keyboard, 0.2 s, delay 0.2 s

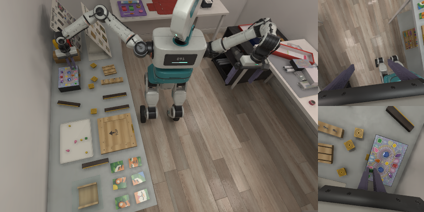R -538 1023 915, 0 100 -1, -91 -1 -42, 15. L 514 696 609, 0 100 0, -99 0 -11, 128. Base. Camera 1121, 9 85 52, 99 -10 0

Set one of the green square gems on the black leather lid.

R> a2 f1 w7 e2 x2
